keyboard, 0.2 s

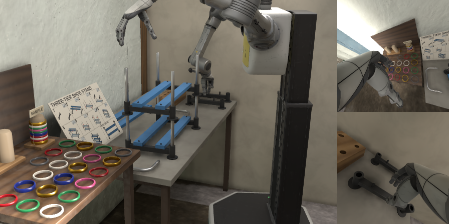R 239 720 2631, 0 100 0, 39 0 92, 39, tips 14 23 134, 26 79 135, 7 78 135, -11 43 71. L -113 228 1587, 14 99 4, 96 -14 24, 104, tips 9 10 133, 25 -112 135, 6 -113 135, -11 -113 131. Base. Camera 809, 0 31 95, 100 0 0

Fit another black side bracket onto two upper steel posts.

R> f21 x1
